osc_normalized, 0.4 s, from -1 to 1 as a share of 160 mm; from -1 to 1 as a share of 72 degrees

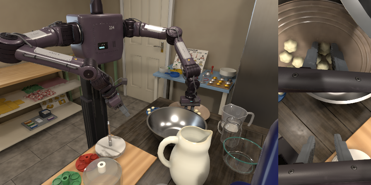R 436 -122 154, 26 46 -85, 87 -50 0, 35. L 561 265 24, 0 0 -100, -71 -71 0, 23. Base. Camera 1023 -602 618, -65 63 -43, 70 72 0

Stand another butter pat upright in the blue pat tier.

[0.000, 0.000, 0.000, 0.000, 0.000, 0.000, 0.36, 0.001, 0.001, 0.040, 0.000, 0.003, 0.000, 0.63, 0.000, 0.000, 0.000]
